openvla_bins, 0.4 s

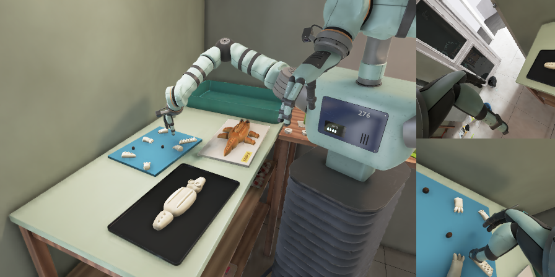R -156 -38 1181, 4 87 49, -41 -43 80, 52, tips 13 7 104, 18 72 105, 3 72 105. L 173 -52 542, -2 88 47, 74 -31 60, 81, tips 13 10 103, 18 -89 104, 3 -90 105. Base. Camera 1474, 2 -88 -47

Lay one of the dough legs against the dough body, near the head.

101 99 190 124 159 155 165 128 128 128 128 128 128 128 128 128 128 128 128 128 128 128 255 128 128 128 128 128 128 128 128 128 128 128 128
